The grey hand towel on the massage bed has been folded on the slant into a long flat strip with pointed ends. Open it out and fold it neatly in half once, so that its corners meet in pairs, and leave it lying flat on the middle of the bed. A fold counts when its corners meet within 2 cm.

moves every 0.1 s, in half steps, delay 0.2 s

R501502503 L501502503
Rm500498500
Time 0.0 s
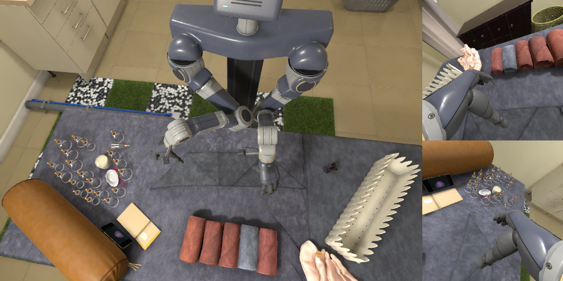C566 R439720329511598481404515524096t515488623i521606624m504606625r487607622l472604602e514709368 L534732307485599501470495595096t515512623i521394624m504394625r487393622l472396602e543734389

Ri498500500m500481499r500489501l500498501
Ri496500500m500456485r500458494l502476507
Ri495500500m502445462r502437467l506446496
Rm502458456r503449447l507439468
Ri498500500m502482468r502476456l504462454
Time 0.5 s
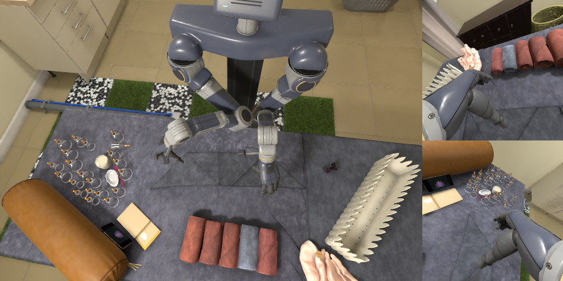C566 R439720329511598482404515524086t515488623i518605624m504573618r487578620l473590608e514709368 L534732307485599501470495595096t515512623i521394624m504394625r487393622l472396602e543734389

Rr501496479l502488463
Rm500499494l500500483 L499502502
Rm500500496r500501495l501500494
Lm500502500
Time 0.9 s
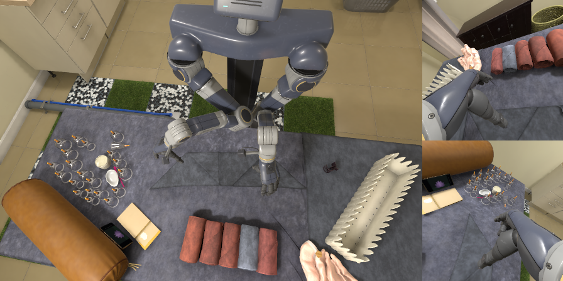C566 R439720329511598482404515524072t515488623i516605624m506544578r490539570l479539562e514709368 L534732307485599501470495595096t515512623i521394624m504394625r487393622l472396602e543734389

Li498500500m500519499r500511501l500502501
Rr500500499 Li496500500m500544485r500542494l502524507
Li495500500m501555462r502564467l506554496
Lm502542456r503552448l507561468
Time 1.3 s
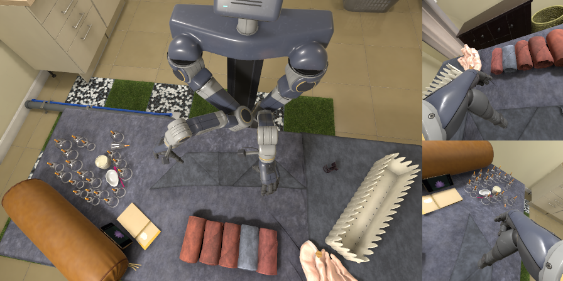C566 R439720329511598482404515524072t515488623i516605624m506544575r490541566l479539559e514709368 L534732307485599501470495595096t515512623i520394624m504406625r487400622l472398603e543734389

Li498500500m502518468r502524456l504538454
Lm501504487l502512463
Lm501501494r500500495l500500483
Lm500500496r500499495l501500494
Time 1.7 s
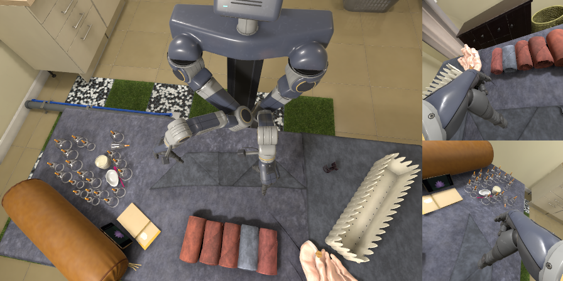C566 R439720329511598482404515524072t515488623i516605624m506544575r490540566l479539559e514709368 L534732307485599501470495595072t515512623i516395624m506456579r490461571l478461565e543734389

Re486510496 Lr500499496
Re466530498 Lm500500498
R499502502e454540499
Re450540499
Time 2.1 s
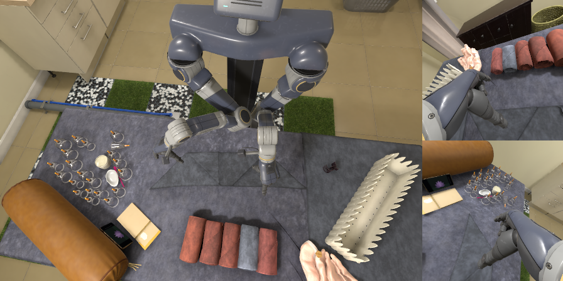C566 R439720329511598482404515524072t515488623i516605624m506544575r490540566l479539559e513710368 L534732307485599501470495595072t515512623i516395624m506456575r490460567l479461560e543734389

Re448536498
R502502501t500502500i500499500e450532499 Lt500498500i500501500
R510512492497496503500t500510501i500491501e474524512 L508502502498498504500t500490501i500509501
R524524480491492505500t500513501i500488501e508514535 L519500502493496510500t500487501i500512501
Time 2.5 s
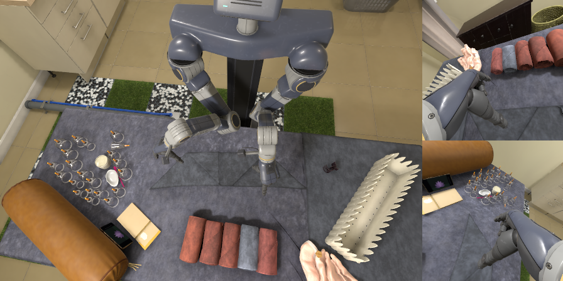C566 R439720329511598482404515524072t515488623i516605624m506544575r490540566l479539559e503720370 L533732307485599501470495595072t515512623i516395624m506456574r490460567l479461559e543734389

R541538468487488509500t500515501i500484501e530510560 L532498502489492515500t500485501i500516501
R554548459483484514500t500513500i500486500e518520581 L544498500486488520500t500487500i500514500
R555552462483482514500t500509501i500491501m500500499e491532582 L544500500487488523500t500496500i500505500
R548548467482484510500t500503500i500499500e470532570 L538498500486490520500t500482499i500517499m500500498r500500498l500499499
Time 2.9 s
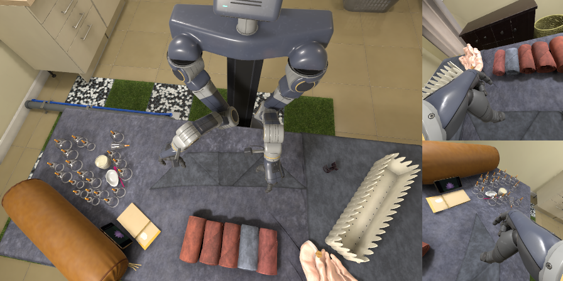C566 R447728321506596474402510514046t515505624i516587625m506544575r490540566l479539559e502727384 L540731307475596492465498594046t515495624i516413625m506456574r490460567l479461559e554737391

R544544472483484508500t500509500i500492500 L536498499487490518500t500497500i500502500m499500500r500500499l500499500e642502497
R547546475482480510500t501523497i501477497m500500497r500500497l500501498 L540496499486490520500t501482499i501517499m500500499r500500498l500500499
R550552477482478511500t500501500i499500500m500500501r500499500l500501500e409534559 L547498499485488522500t500504500i500495500m500500501r500500501l500500501
R548554482480474510500r500500501l500500501e372532549 L547500502485488524500i499495500
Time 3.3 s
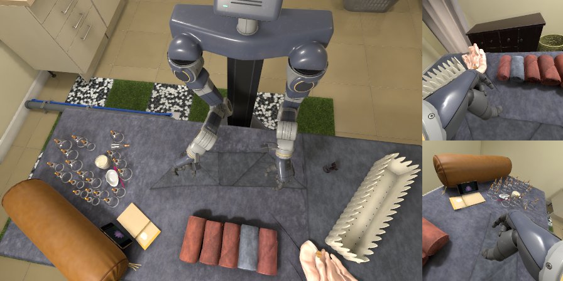C566 R456736315503593463400504502035t515512625i516581625m506544574r490540566l479539559e496732395 L546730305463591482459501591031t515485624i516422625m506456573r490460566l479460559e576738391

R539552492481472509500i499513501m500500502r500500501e346520537 L547502502484488526500r500500501
R532548502480470506500 L546502501484486526500
R527548513481470502500 L544500500485486524500
R526544521484468497500t500499500e367472520 L542500500485488522500
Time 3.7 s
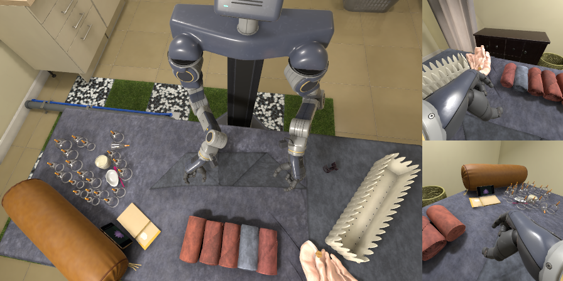C566 R466747311504587450402494482037t515512625i515583626m506544574r490540566l479539560e468739407 L556729305450580468450503587036t515488624i515418625m506456574r490460566l478461560e604729401

R524542529485468493500e387462525 L539500501485490522500
R522538534486468491500e393452521 L535500501488490521500
R519534540488468488500 L533500500489490519500
R517530545489468486500 L531500499488492516500
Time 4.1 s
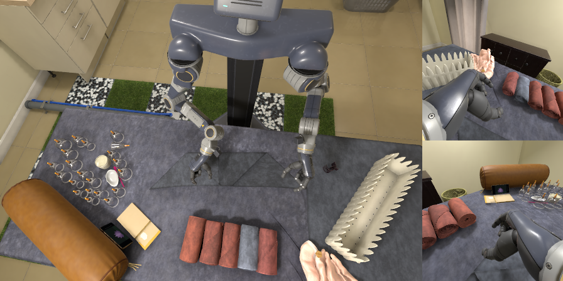C566 R472757316521579442410492458038t515510625i515583626m506544574r490540566l479539560e431730412 L566728304439565454441502581036t515489624i515418625m506456574r490460566l478461560e609718419

R514524551489470486500 L527500499490492513500
R511520549491472487500e433438516 L522502499492492512500
R509516544494476489500e450446519 L520502500493494510500
R506512536496480489500e471460529 L515502500494496508500
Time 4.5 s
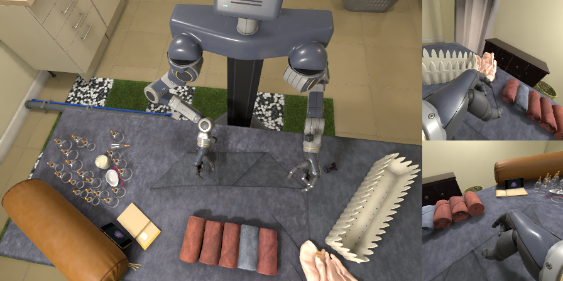C566 R476762325539572443420496441038t515510625i515583626m506544574r490540566l479539560e418720416 L571728303436556447437501577036t515489624i515418625m506456574r490460566l478461560e608715425

R503510528497486492500e485472533 L511502501497498505500
R502506519498492495500e492482523 L504502500498498504500
R500504509e496492509 L502502501
R499502502500498500500
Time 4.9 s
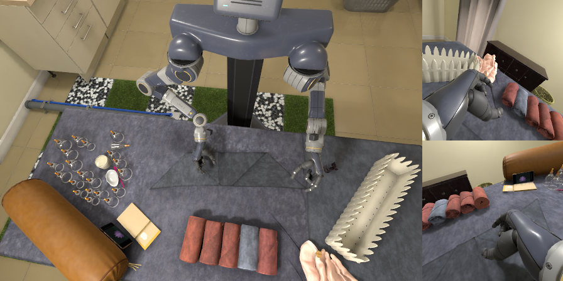C566 R478764332552567447428500430038t515510625i515583626m506544574r490540566l479539560e411711421 L574727303435550443435500576036t515489624i515418625m506456574r490460566l478461560e608713427

hold
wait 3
R499504502 L499504502
hold
hold
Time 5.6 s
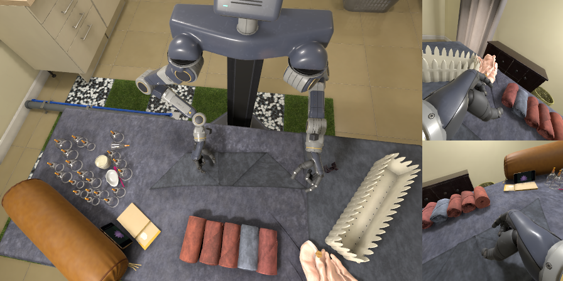C566 R478764333552567447429500430038t515510625i515583626m506544574r490540566l479539560e410710422 L574727303435550443434500575036t515489624i515418625m506456574r490460566l478461560e608713428

R502506501
R505520494
R511536485
R511544485
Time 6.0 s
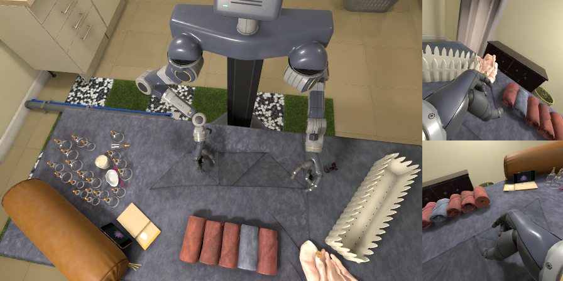C566 R478764333552567447429500430038t515510625i515583626m506544574r490540566l479539560e410710422 L574728303435550443434500575036t515489624i515418625m506456574r490460566l478461560e608713428

R509544489e517522488
R506538492e512516488
R504532495e510512492
R503528497e509508495
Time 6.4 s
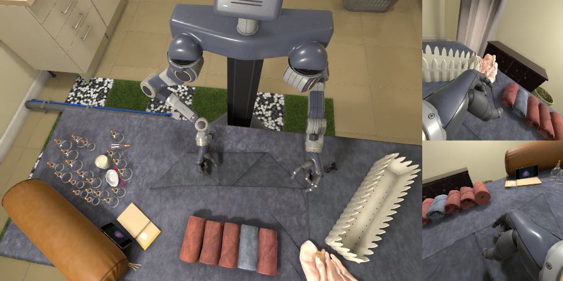C566 R480774330552567447429500430038t515510625i515583626m506544574r490540566l479539560e415717420 L574728303435550443434500575036t515489624i515418625m506456574r490460566l478461560e608713428

R503526499
R502516501
hold
R499506502
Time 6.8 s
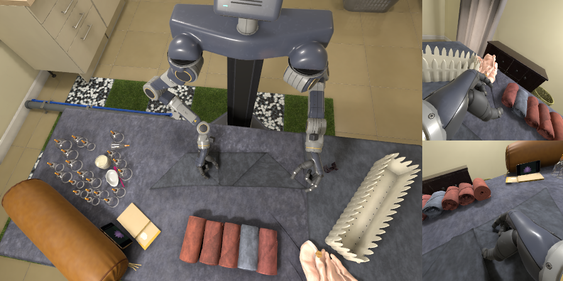C566 R481779329552567447429500430038t516510625i515583626m506544574r490540566l479539560e417718419 L574728303435550443434500575036t515489624i515418625m506456574r490460566l478461560e608713428

hold
Rt499503500i500497500 L499502502
Rt499504500i500495500m500500499l500500499
Rt499510499i500490499m500500497r500500497l500500498
Rt500515498i501485498l501500497
Rt500516498i501486498m500500497r500500497
Rt500512498i501490498m500500497r500500497l501501497
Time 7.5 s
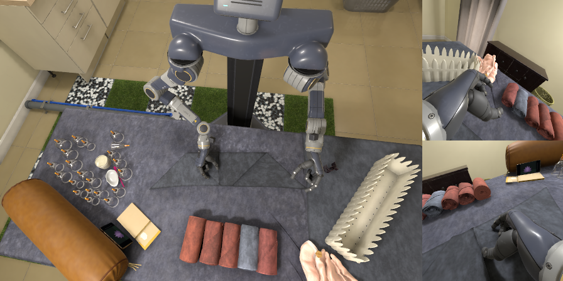C566 R481779329552567447429500430033t516513625i515579626m506544573r490540565l479539559e417718419 L574728303435550443434500575036t515489624i515418625m506456574r490460566l478461560e608713428

Rt499501501i499500501m500500497r500500497
Rt499495502i499506502m500500497r500500497l500500498
Rr500500499
Rt498494501i499505501m500500502r500500502l500500501
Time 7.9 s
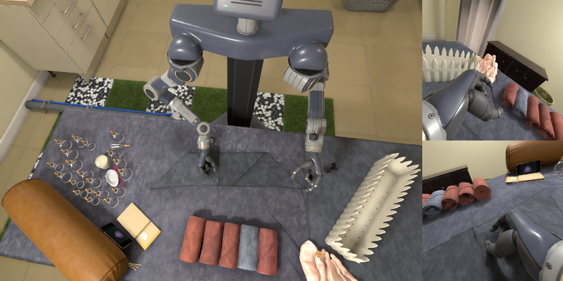C566 R481779329552567447429500429012t517528623i516566624m506544569r490540561l479540555e417718419 L574728303435550443434500575036t515489624i515418625m506456574r490460566l478461560e608713428

Rt498494500i499505500m500500505l500499504
Rm500500506r500501504
Rt498495500i499504500m500499504r500501503l500500504
Ri499503500m500500502r500500502l500500503
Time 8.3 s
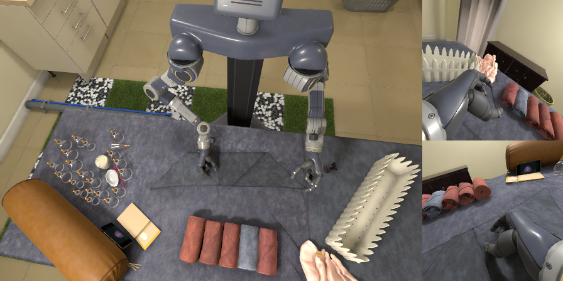C566 R481779329553567447429500429020t516523625i516571625m506544570r490540562l479539556e417718419 L574728303435550443434500575036t515489624i515418625m506456574r490460566l478461560e608713428

Rt499503500i500498500r500500502l500500501
Rt500510499i501492499m500500498r500500499l500500499
Rt500515497i501487498m500500497r500500497l500500497
Rt500515497i501487498m500500497l501500497
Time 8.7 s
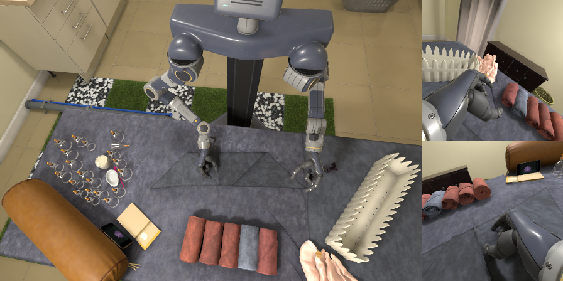C566 R481779329552567447429500430022t516521624i515573625m506543574r491540566l479539560e417718419 L574728303435550443434500575036t515489624i515418625m506456574r490460566l478461560e608713428

Rt500512497i501490498m500500497r499500497
Rt499505499i500496499m500500497r499500497l501501497
Rt500505499i501495499m500500497
Rt500501500i500499500m500500497r500500497l500500498
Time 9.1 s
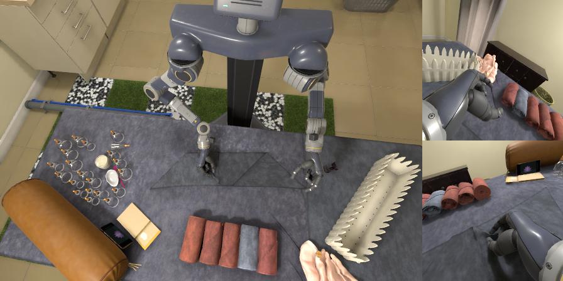C566 R481779329552567447429500430000t516537621i517559623m506543570r490540562l480539556e417718419 L574728303435550443434500575036t515489624i515418625m506456574r490460566l478461560e608713428

Rt500504499i500496499m500500497r500501497l500500498
Rt500505499i500496499m500500497l500500498
Ri500495499m500500497r500501498l500501498
Rt500505499m500501498r500501498
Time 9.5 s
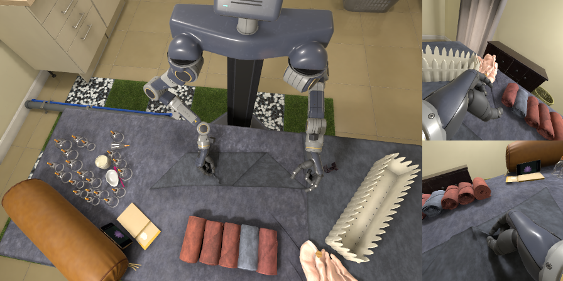C566 R481779329552567447429500429000t516539621i517556622m506543566r490541558l479540553e417718419 L574728303435550443434500575036t515489624i515418625m506456574r490460566l478461560e608713428

Rt500506499i501494499l500501499
Ri501494498m500501499r500501499l500501499
Rt500507498i501493498m500501499r499501499
Rt500508498l500501499
Ri501492498r500501499
Ri501492497
Rt500509497i501491497r500501500
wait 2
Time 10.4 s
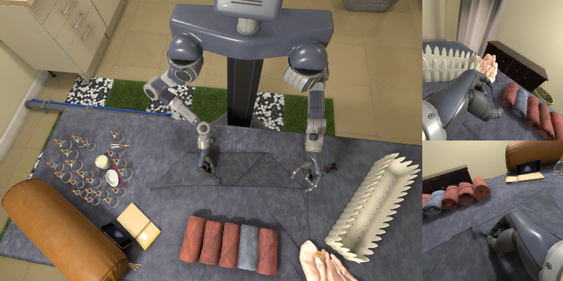C566 R481779329553567447429500430000t516541623i516556624m506545562r490543556l478542551e417718419 L574728303435550443434500575036t515489624i515418625m506456574r490460566l478461560e608713428

R503478499498502499500i502490497
R504452500497502497500
R506436501495502496500t500505498i501494498e486484507
R509428500494504495500t500502499i500498499e488486503
R507422499494506495500m500500501r500500501l500499501e491490505
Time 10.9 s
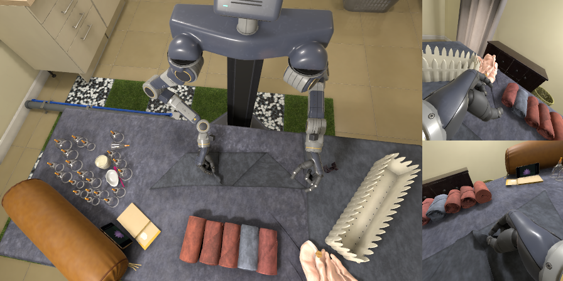C566 R481772329553565446428500430000t516540623i517555624m506545562r490543556l478542551e416717420 L574728303435550443434500575036t515489624i515418625m506456574r490460566l478461560e608713428

R505420498492510494500m500500502r500499501e498496508
R506412492492518494500t500503500l501499502e515512507
R505402485490526493500r500500501e535532501
R503404479490532493500t500504499i500496499r500500501e556550493
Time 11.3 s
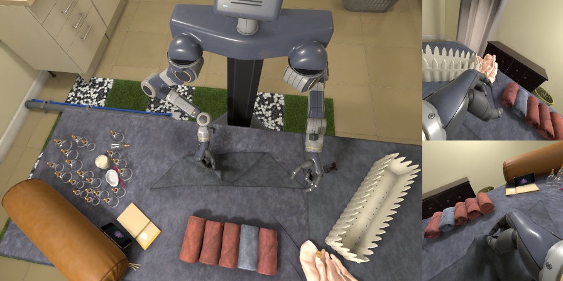C566 R483754328552560439424500435000t516540623i516556624m506545564r490542557l478541552e414715421 L574728303435550443434500575036t515489624i515418625m506456574r490460566l478461560e608713428

R504408473490534493500t501505499i501495499l500501500e577562481 L499504502
R503408469489536495500t501506498i501493498m500500499r500500499l500501499e599568466
R502408468489536495500t501508497i501492497e617568457
R503404469489530495500t501510496i501490496r500501498l500500499 L497504501
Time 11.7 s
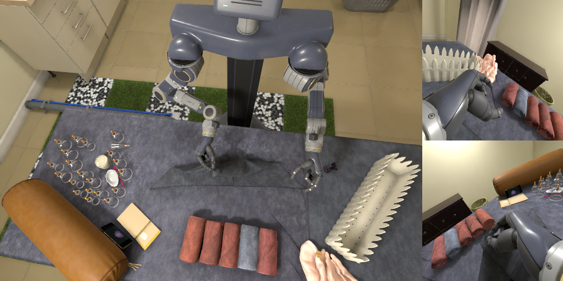C566 R483732322538553424411500455000t515540623i516556624m506545564r490542558l478541552e426725420 L574728303435550443434500575036t515489624i515418625m506456574r490460566l478461560e608713428

R504402471486526496500t501511496i502489496
R504400471486522498500m500500499 L497504503
R504400471485518500500 L495506502
R507400470485516500500 L495506502
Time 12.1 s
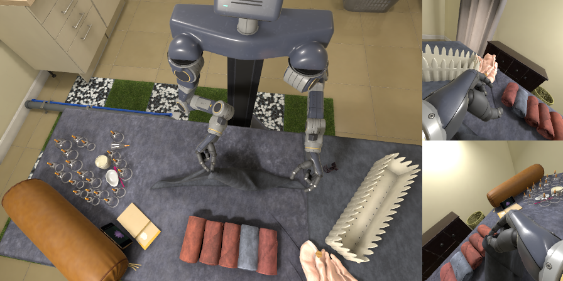C566 R483707314520544413403500478000t515541623i516555624m507545563r490543556l478542551e460738407 L573728303435550443434500575036t515489624i515418625m506456574r490460566l478461560e607714428

R509400471486514498500 L492508503
R511398472484512497500 L490508502
R512400470484514497500e616456439 L488508501
R512400470486514498500e608444437 L488510503
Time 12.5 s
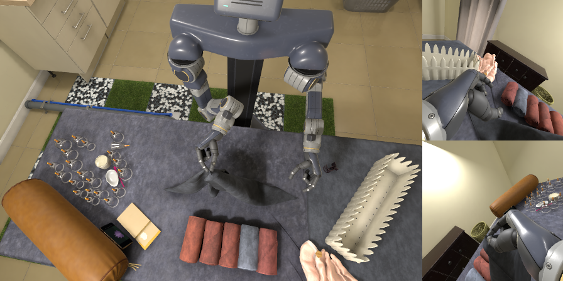C566 R485687308512536408401499487000t515541623i516555624m507545563r490543556l478542551e481737398 L572730303435550443434500575036t515489624i515418625m506456574r490460566l478461560e606715428

R512400470485514500500e593436437 L487512505
R511400467485514500500 L482514505
R511402466485514500500 L482514505
R510410469487514499500 L483512503
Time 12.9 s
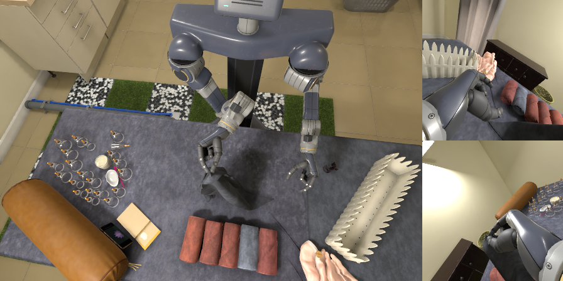C566 R487665301502526404400499498000t515541623i516555624m507545563r490543556l478542551e503726384 L570732303435550443434500575036t515489624i515418625m506456574r490460566l478461560e603716428

R511420472489516499500 L481512502
R510426474488516501500 L473516501
R508430473488516501500 L466518498
R509432471490516502500 L457522493
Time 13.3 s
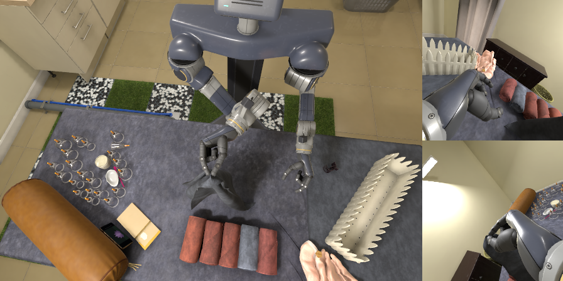C566 R490645293490518402401500510000t515541623i516556625m507545563r490543556l478542551e515711372 L566734303435550443434500575036t515489624i515418625m506456574r490460566l478461560e599718429

R511432472490518502500e520430461 L447524491
R511432472490518502500 L441528488
R512434470490518502500 L437530489e461526480
R510436469490518502500 L433530487
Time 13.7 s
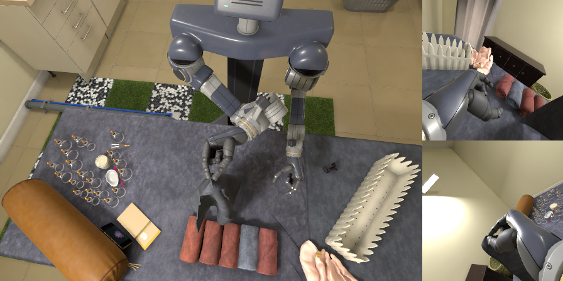C566 R492629286476511403403500524000t515541623i516556625m507545563r490543556l478542551e519698362 L556739301435550443434500575036t515489624i515418625m506456574r490460566l478461560e590723427

R510438469492518503500 L433530487
R506450477495516502500 L446524488
R505464485495512502500 L459516492
R505482494 L477510498
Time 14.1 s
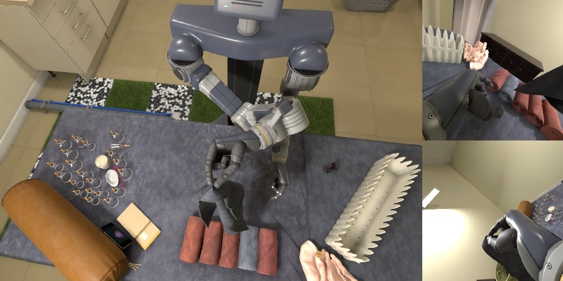C566 R493614279461505408408500539000t515541623i516556625m507545563r490543556l478542551e519679352 L541746297435550443434500575036t515489624i515418625m506456574r490460566l478461560e579729422

R500494500
hold
hold
hold
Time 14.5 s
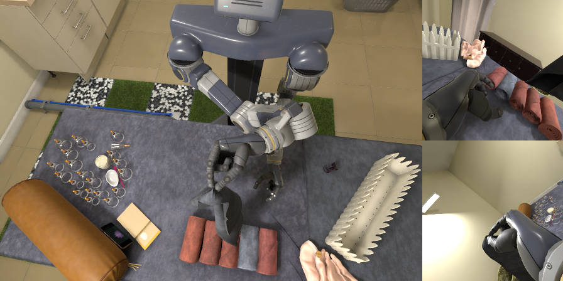C566 R494611277459503409409500541000t515541623i516556625m507545563r490543556l478542551e519676351 L538747297435550443434500575037t515489624i515418625m506456574r490460566l478461560e577730421

hold
hold
R497502505
hold
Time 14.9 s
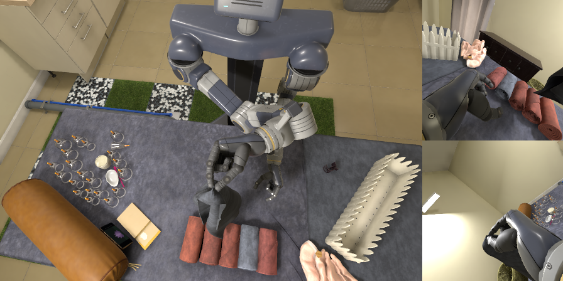C566 R494611277459503409409500541000t515541623i516556625m507545563r490543556l478542551e519676351 L538747297435550443434500575037t515489624i515418625m506456574r490460566l478461560e577730421

hold
hold
hold
hold
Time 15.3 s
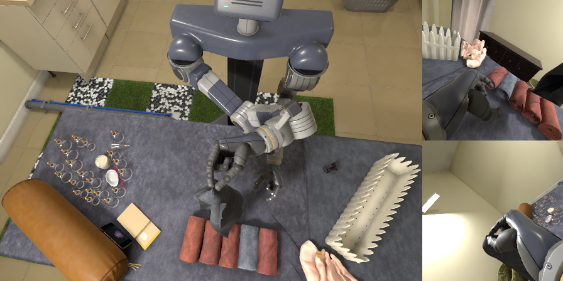C566 R494611278459503409409500541000t515541623i516556625m507545563r490543556l478542551e519676351 L538747297435550443434500575037t515489624i515418625m506456574r490460566l478461560e577730421

hold
hold
hold
hold
